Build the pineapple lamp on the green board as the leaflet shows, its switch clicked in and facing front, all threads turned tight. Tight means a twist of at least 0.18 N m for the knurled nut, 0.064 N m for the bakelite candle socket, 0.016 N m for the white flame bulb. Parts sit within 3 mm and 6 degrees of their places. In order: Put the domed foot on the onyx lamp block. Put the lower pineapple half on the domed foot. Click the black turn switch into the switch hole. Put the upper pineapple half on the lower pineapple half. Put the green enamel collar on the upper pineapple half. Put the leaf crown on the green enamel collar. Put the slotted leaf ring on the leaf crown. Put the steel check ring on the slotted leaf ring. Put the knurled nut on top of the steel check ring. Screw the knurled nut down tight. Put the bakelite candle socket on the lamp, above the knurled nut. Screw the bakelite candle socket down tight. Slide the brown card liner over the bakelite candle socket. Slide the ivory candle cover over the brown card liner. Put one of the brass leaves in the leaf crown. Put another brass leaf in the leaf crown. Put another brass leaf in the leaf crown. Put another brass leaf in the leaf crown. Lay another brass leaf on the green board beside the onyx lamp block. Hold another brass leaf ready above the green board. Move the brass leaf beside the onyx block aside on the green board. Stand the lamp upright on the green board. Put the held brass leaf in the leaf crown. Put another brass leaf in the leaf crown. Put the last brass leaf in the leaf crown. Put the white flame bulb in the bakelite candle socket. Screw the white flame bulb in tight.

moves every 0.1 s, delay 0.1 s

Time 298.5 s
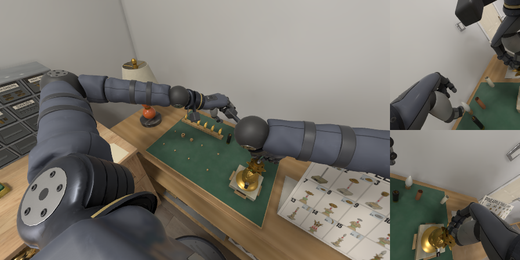C546 R556600321504600501592496539000t524544621i523555624m506557624r490543556l478542551e597535267 L534589364548587513416550477023t515479624i515427626m506456574r490460566l479461560e413545340

R500502499t492494502r500499502l501499502
R500502501t492494502r500499503l501499503
R500502502t492493502i500504500m500502500r500499504l500499503
R500502502l500499503
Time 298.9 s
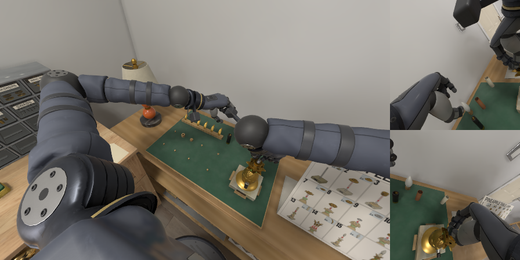C546 R556599322504600502592496539000t522542622i523555625m506557625r490542558l479541553e597535268 L534589364548587513416550477023t515479624i515427626m506456574r490460566l479461560e413545340

R500501503t493490503i501505501m500503501r500499503
R500500504t493489503r500500502l500500502
R500499504t493488503r500500502l500500502
Rt494488503r500500502
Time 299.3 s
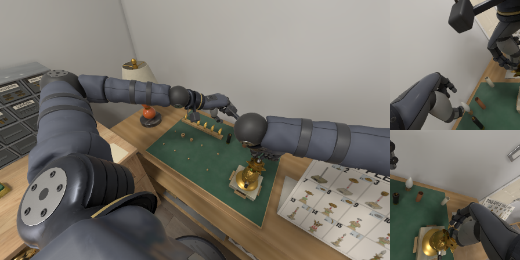C546 R557600324504600501592496539005t518539623i524560626m506560625r490541562l478540556e596536268 L534589364548587513416550477023t515479624i515427626m506456574r490460566l479461560e413545340

Rt493490502r500500502l500500502
R500499499r500500502
hold
Rt498501499m500499499r500499501l501499501
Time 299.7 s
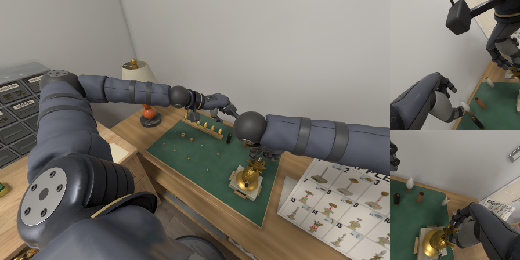C545 R557599325504600501592496539019t513527626i524561626m506561626r490541564l478540558e596536268 L534589364548587513416550477023t515479624i515427626m506456574r490460566l479461560e413545340

Rt499503499r500499501
Rt499505499
Rt500504499i500502500m500501500
Rt500495499i500510500m500511500
Rt501491498i500513500m500516499
